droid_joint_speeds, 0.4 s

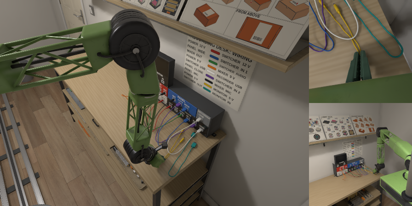R joints 15 76 112 -19 -44 -4, 849 -151 823, 60 7 -80, 12 -99 0, 4. Torso joints 971. Base. Camera 553 -637 1676, 34 69 -65, 90 -44 1

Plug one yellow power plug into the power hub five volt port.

[-0.07, -0.01, 0.08, 0.15, -0.08, 0.00, 1.00, 0.000, 0.000, 0.000, 0.000]
